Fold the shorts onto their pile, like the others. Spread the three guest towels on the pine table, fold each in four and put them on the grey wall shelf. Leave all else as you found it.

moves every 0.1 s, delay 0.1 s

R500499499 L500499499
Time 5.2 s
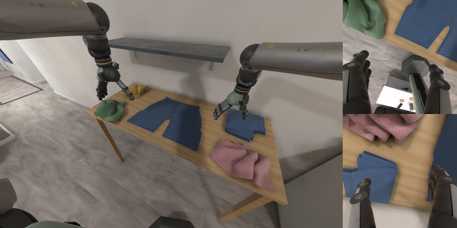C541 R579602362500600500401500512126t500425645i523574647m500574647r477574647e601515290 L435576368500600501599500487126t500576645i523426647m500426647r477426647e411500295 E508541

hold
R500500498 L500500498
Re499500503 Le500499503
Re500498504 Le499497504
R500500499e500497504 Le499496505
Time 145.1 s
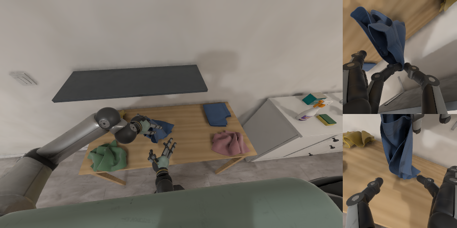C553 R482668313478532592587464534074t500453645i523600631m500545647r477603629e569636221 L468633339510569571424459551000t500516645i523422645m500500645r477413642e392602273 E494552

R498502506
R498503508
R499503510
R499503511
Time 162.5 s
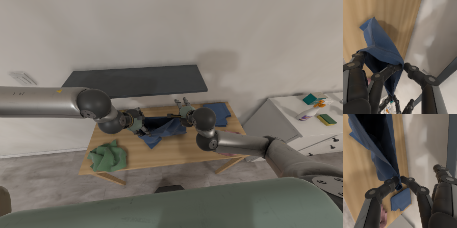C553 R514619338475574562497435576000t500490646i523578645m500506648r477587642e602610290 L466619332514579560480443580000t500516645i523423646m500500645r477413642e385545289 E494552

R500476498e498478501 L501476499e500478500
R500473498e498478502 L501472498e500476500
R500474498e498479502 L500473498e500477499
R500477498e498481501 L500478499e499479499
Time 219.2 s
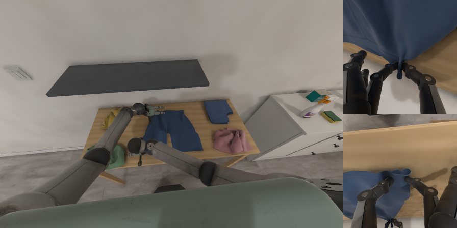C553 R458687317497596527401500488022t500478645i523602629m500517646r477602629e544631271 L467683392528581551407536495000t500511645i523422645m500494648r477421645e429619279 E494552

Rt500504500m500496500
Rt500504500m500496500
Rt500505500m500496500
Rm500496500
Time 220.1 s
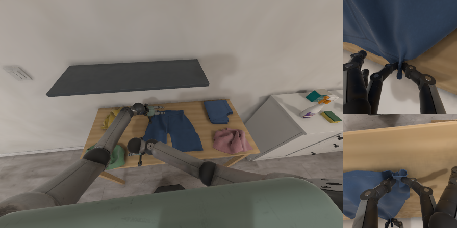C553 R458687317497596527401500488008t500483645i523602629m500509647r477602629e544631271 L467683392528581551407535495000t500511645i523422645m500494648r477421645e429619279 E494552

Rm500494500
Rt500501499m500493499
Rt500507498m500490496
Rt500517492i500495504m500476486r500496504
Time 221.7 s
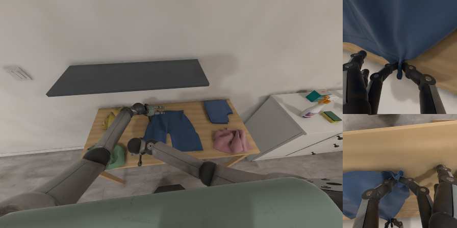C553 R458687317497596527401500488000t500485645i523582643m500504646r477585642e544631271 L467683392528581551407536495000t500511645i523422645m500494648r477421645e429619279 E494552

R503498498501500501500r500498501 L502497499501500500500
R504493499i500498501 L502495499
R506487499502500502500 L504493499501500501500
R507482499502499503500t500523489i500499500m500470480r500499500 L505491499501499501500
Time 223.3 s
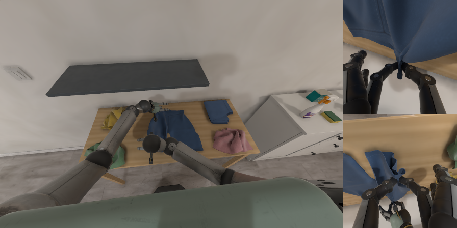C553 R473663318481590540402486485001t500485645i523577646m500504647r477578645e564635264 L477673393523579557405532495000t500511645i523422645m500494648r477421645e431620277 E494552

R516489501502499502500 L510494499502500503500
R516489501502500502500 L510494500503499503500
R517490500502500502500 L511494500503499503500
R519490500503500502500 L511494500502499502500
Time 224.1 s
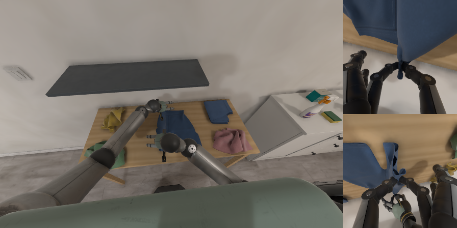C553 R488655320474586545404480483001t500486645i523577646m500504647r477578645e575636254 L486668394515577563403524494000t500511645i523422645m500494648r477421645e433620279 E494552

R522493501503500502500 L512496499502499503500
R521494501502500502500 L512496500502500502500
R518496500502499502500 L511497500502500502500
R515497499 L509497500502499502500
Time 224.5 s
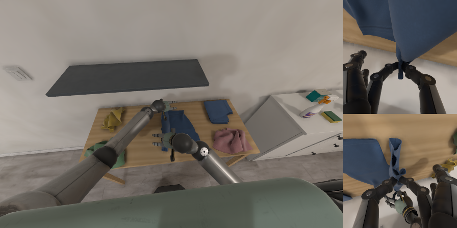C553 R497652321471583547404476482001t500486645i523577646m500504647r477578645e580636244 L490667394512575565402520494000t500511645i523422645m500494648r477421645e435619280 E494552

R511497500501500501500 L507498500
R506498500 L504499499
R502499500 L501499499
hold
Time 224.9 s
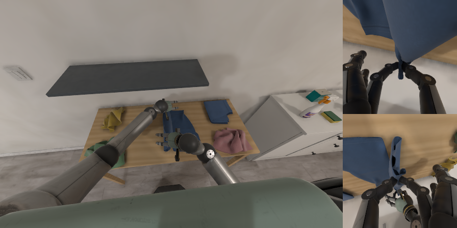C553 R501652321469582548405475482001t500486645i523577646m500504647r477578645e579637236 L493667395510574566402519493000t500511645i523422645m500494648r477421645e437618282 E494552

hold
hold
hold
hold
L499499498
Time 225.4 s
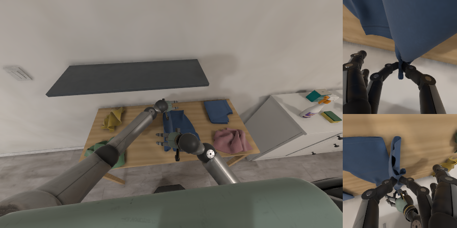C553 R501652321470582548405476482001t500486645i523577646m500504647r477578645e579636236 L493667395510574566402519493000t500511645i523422645m500494648r477421645e437618282 E494552

hold
L499499499
hold
hold
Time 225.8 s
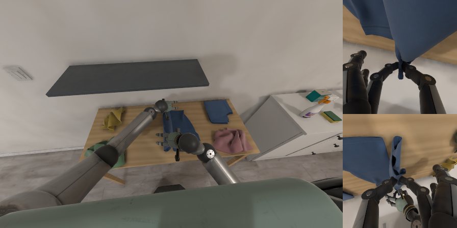C553 R501652321470582548405476482001t500486645i523577646m500504647r477578645e579636236 L493667394510574566402519493000t500511645i523422645m500494648r477421645e437618281 E494552

hold
hold
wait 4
R499499498 L499499499 B500498501
R497499498 L498499498 B500496502
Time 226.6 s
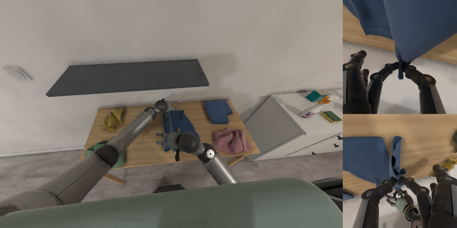C553 R501652321470582548405476482001t500486645i523577646m500504647r477578645e579637236 L493667395510574566402519493000t500511645i523422645m500494648r477421645e436618281 E494552

R497500498501501500500 L498499498500501501500 B500495503
R497500498 L499499499 B501494503
R497500499500501500500 L498499499500501500500 B501493504
R495499498 L497499498 B500492504
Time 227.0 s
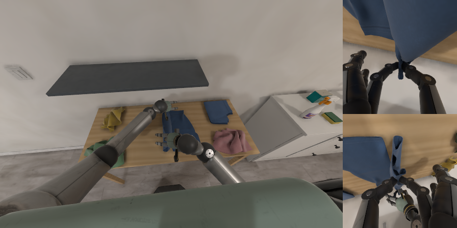C553 R500652321470582549405476482001t500486645i523577646m500504647r477578645e584635242 L492667394510575566402518494000t500511645i523422645m500494648r477421645e436618281 E494552

R493499497500501500500 L496499497 B500491505
R493499496 L497498497501501500500 B501490506
R493500497500501500500 L496499498500502500500 B501488506
R492500498 L496500499500502500500 B501487506
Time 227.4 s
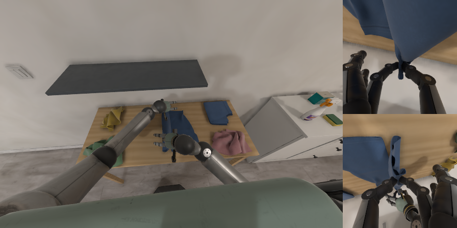C553 R498651321471582550404476484001t500486645i523577646m500504647r477578645e586635247 L491666394511574566402518495000t500511645i523422645m500494648r477421645e435619281 E494552

R492499498500501501500 L496499498 B501487507
R492499497500502501500 L495499497500501500500 B501487508
R491500496500502500500 L494498497500502500500 B500485508
R490500497 L495499498500502500500 B500485508
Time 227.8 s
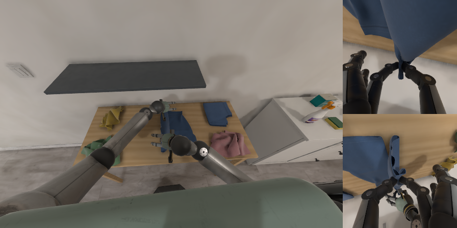C553 R494651320471582550404475486001t500486645i523577646m500504647r477578645e587633254 L489667393512574566402518498000t500511645i523422645m500494648r477421645e433619279 E494552

R490499497500501500500 L495499498500502500500 B501485508
R490499497500502500500 L494499497 B501484509
R489500497500502500500 L493500498500501500500 B501483509
R490500497500502500500 L495500498500502500500 B501483509
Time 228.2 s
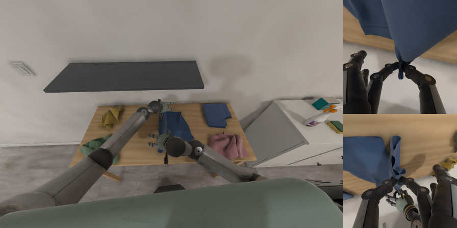C553 R490652319473582551404476488001t500486645i523577646m500504647r477578645e586632261 L487667392514574565402519500000t500511645i523422645m500494648r477421645e431620278 E494552

R490499497 L496498497 B501484509
R489499497500502500500 L494498497500502500500e498502497 B501484509
R489499497 L493498498500502500500e499502497 B501483509
R490499498500502500500 L494499498500502500500 B501483509
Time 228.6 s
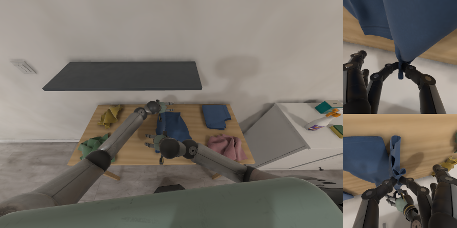C553 R485652318475582551403476491001t500486645i523577646m500504647r477578645e583631268 L484667391516575565402518503000t500511645i523422645m500494648r477421645e429620277 E494552

R491500498 L495500498501502500500 B501484509
R491499498500501500500 L495499498 B501485508
R490499497500502500500 L494499498500501500500 B501485508
R490499498 L495498498500502500500 B501485508
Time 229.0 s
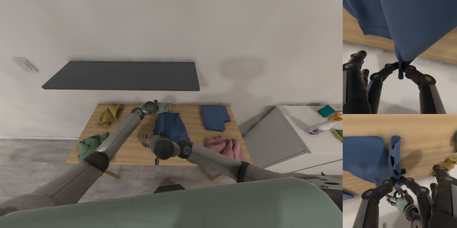C553 R481652317476582552403476493001t500486645i523577646m500504647r477578645e579631271 L482667391518574565402518506000t500511645i523422645m500494648r477421645e427621275 E494552

R491500498500501500500 L495499498500502500500 B501486508
R493499498 L496499498 B501487507
R493499498500501500500 L496499498500501500500 B501488506
R493500498500502500500 L496499498 B500489506
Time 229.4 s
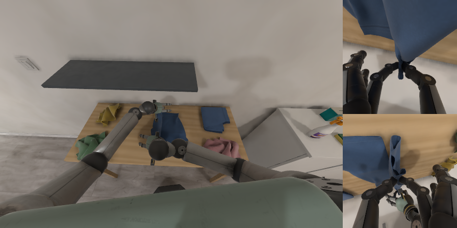C553 R477651317477582552403476495001t500486645i523577646m500504647r477578645e576630274 L480667390519574564402519508000t500511645i523422645m500494648r477421645e426621275 E494552

R493499499 L496499499500501500500 B500490506
R494499498 L496499499500501500500 B500491505
R495500498500501500500 L497499499500501500500 B501492504
R496500499 L498499499500501500500 B501493503
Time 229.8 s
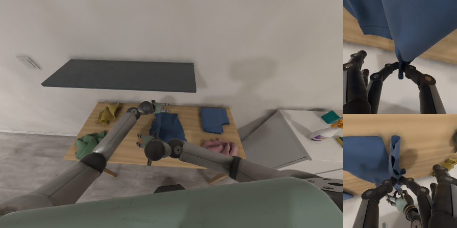C553 R475651317478582553403476497001t500486645i523577646m500504647r477578645e573630276 L478667390520574564402519509000t500511645i523422645m500494648r477421645e425621274 E494552

R497499499 L498499499 B500494503
R498499499 B500496503
R498498498 B500497502
L499499498
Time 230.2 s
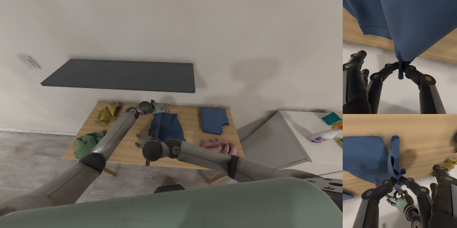C553 R473652316478582553403476498001t500486645i523577646m500504647r477578645e571629277 L477667390521575563402519510000t500511645i523422645m500494648r477421645e424621274 E494552

L499499499500501500500
hold
R500500499500501500500
hold
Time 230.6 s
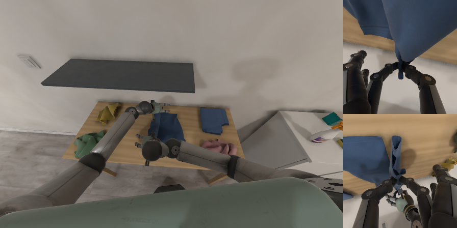C553 R473651316478582553403476498001t500486645i523577646m500504647r477578645e571629277 L477667390521575563402519511000t500511645i523422645m500494648r477421645e424621274 E494552

hold
hold
hold
hold
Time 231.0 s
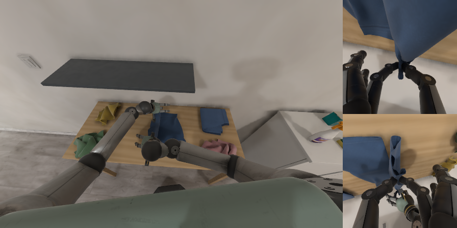C553 R473652316479582553403476499001t500486645i523577646m500504647r477578645e571629278 L477667390521575563402519511000t500511645i523422645m500494648r477421645e424621274 E494552

hold
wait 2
R504500499 L502499499500500501500
R508500498 L505499499
R513500498500500501500 L508499498500499502500
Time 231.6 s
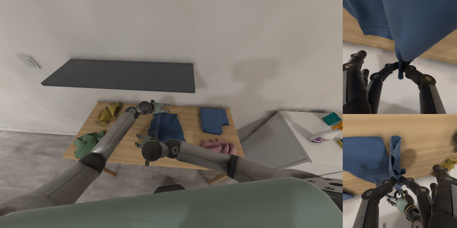C553 R473652316479582553403476499001t500486645i523577646m500504647r477578645e571629277 L477667390521575563402518511000t500511645i523422645m500494648r477421645e425621274 E494552

R517501498 L510500498501499503500
R521503498499500501500 L513501498501499504500
R522505497499499501500 L514501498500498505500
R522506497 L514502498500498505500
